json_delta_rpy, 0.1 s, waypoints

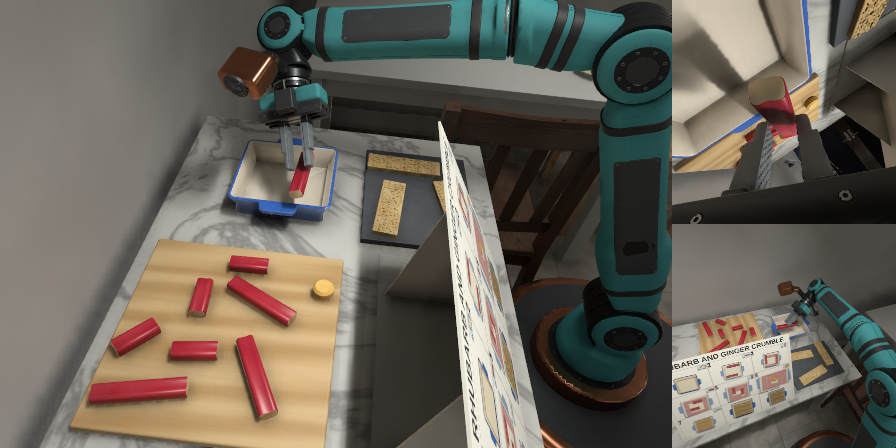R 770 76 95, -26 74 -62, -93 -2 37, 23. Base. Camera 646 742 606, 6 -72 -69, -99 -15 7

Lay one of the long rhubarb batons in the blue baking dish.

{"arm": {"position": {"x": -13.8, "y": -20.7, "z": -7.0}, "rotation": {"roll": -0.2, "pitch": 2.1, "yaw": 1.7}, "grip": 0.16}}
